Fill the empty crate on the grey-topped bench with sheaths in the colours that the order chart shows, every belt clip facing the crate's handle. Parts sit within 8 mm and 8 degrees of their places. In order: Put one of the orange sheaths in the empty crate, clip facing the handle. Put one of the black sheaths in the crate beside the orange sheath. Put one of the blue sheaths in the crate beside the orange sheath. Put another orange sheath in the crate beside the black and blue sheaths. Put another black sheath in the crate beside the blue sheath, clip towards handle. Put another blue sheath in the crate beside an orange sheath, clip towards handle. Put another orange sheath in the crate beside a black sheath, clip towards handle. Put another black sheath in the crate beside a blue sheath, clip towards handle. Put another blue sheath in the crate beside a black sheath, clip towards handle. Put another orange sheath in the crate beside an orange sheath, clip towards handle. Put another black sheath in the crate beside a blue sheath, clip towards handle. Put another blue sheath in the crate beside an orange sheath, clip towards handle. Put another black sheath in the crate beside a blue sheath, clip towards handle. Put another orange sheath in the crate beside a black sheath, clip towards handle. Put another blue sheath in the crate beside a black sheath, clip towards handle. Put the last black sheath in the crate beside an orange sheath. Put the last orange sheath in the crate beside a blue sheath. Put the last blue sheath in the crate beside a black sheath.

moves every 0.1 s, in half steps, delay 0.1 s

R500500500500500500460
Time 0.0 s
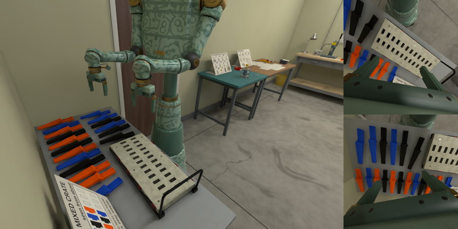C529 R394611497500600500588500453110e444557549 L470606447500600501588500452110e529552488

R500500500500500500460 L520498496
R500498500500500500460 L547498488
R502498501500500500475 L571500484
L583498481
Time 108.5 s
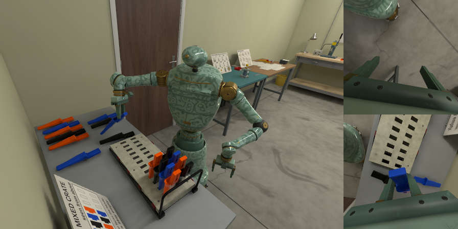C529 R435636469507596473470477408035e412611548 L597726454500600501593500462110e656651491

R581480434495516482500
R582480432495514482500
R582480432495514482500
R583482433495516482500
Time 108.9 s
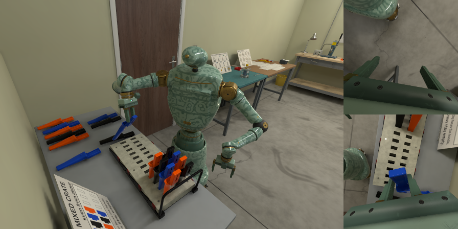C529 R453632454517594470456480412035e418613530 L597726454500600501593500462110e656651491

R582484432495516482500e548518428
R580486431495516482500
R581488429495516482500
R581490429495516482500
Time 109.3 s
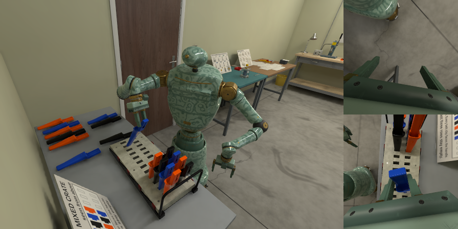C529 R471629439526590466443485419035e429615513 L597726454500600501593500462110e656651491

R579492428495516482500
R573492432493516481500e556504455
R567494436494518480500e551508464
R554498448495520478500e540514474
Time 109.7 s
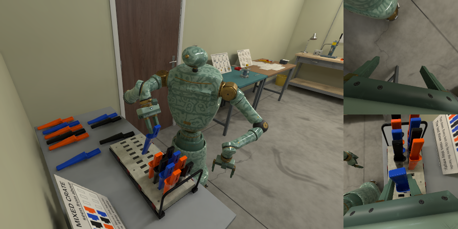C529 R489627423533585460432492427035e442616501 L597726454500600501593500462110e656651491

R542504460494518480500e526518486
R521502479495512487500e512514497
R505500494e502506501
hold
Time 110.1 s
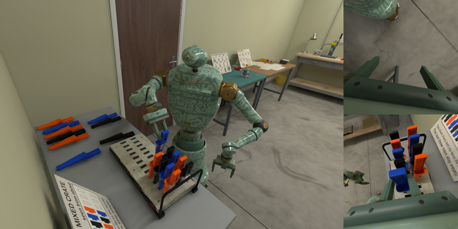C529 R499627414539579453423500436035e449619497 L597726454500600501593500462110e656651491

R497500501
hold
hold
R509512491
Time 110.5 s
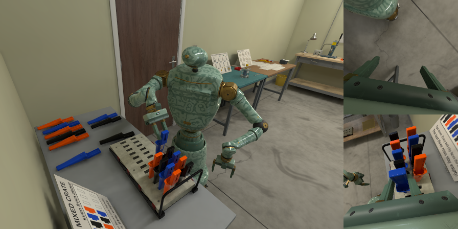C529 R499627414539579453423500437035e449619497 L597726454500600501593500462110e656651491

R515524482502498501505
R510524487
R503520497
R498524504
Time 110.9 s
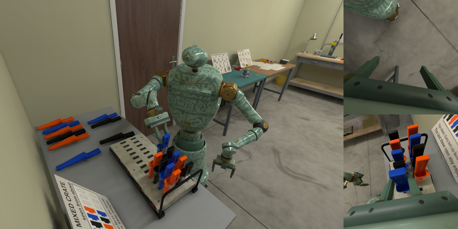C529 R501631411539579454423501436035e452620496 L597726454500600501593500462110e656651491

R496528505
R496532505
R497532507
R497526507
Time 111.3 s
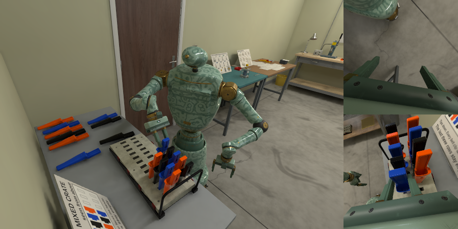C529 R500638412539579454423501436035e451624497 L597726454500600501593500462110e656651491

R496520505
R499510502
hold
hold
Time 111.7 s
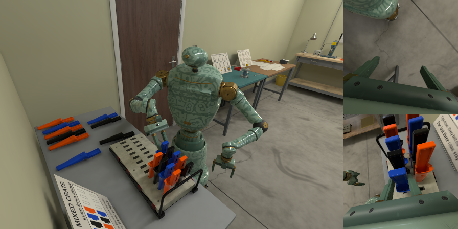C529 R499642413539579453423500436035e450627499 L597726454500600501593500462110e656651491

hold
R499502502500500500517
hold
hold
hold
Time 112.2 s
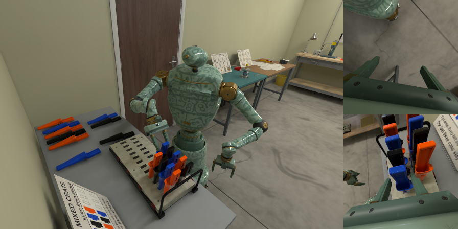C529 R499642413539579453423500436052e450627499 L597726454500600501593500462110e656651491

R489492510501498503500
R463482527501492507500
R439482543500486513500
R422490550502480521500e448478533
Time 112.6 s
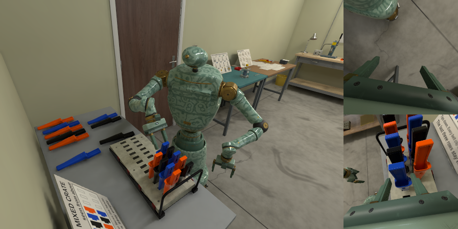C529 R496641415538580455425499434052e447625501 L597726454500600501593500462110e656651491

R415500551504476526500e448478538
R412506552503474528500
R411508552504474526500
R409510551504474526500
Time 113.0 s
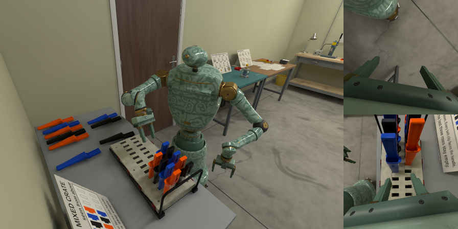C529 R478640426531587461438487422052e435621509 L597726454500600501593500462110e656651491

R409512551503474528500
R410516549503476528500
R409516546504476526500
R408516548504476526500
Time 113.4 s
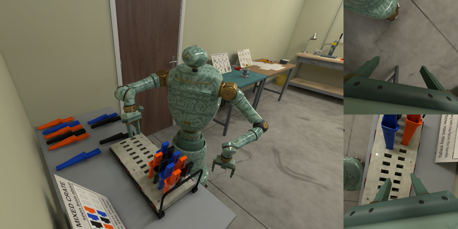C529 R457643437519592467458477412052e424615520 L597726454500600501593500462110e656651491

R410518547504474526500e472490551
R411518545504474526500
R409518544503476528500
R409520544503476528500
